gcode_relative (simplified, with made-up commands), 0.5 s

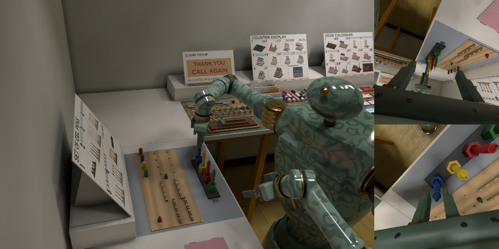R 350 -404 121, 0 0 -100, 70 72 0, 24. L 385 -7 197, -2 -71 -71, 100 -2 0, 80. Base. Camera 990 510 901, -45 -72 -53, -87 50 5

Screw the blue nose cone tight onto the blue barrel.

T1 G91 G1 X-0.5 Y0.0 Z-0.4 A0.1 B-0.1 C13.7 S9.2
